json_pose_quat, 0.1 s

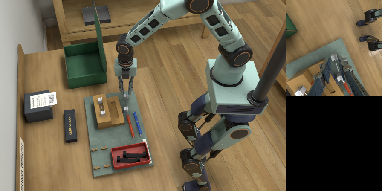R 486 22 77, 1 0 -100, -100 -4 -1, 23. Base. Camera 427 920 1118, -2 -64 -77, -100 -1 3
{"arm": {"position": [0.486, 0.022, 0.077], "rotation": [0.001, -0.721, 0.693, -0.003], "gripper": 0.023}, "base": [0.000, 0.000, 0.000]}

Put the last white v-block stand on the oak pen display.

{"arm": {"position": [0.487, 0.021, 0.062]}}
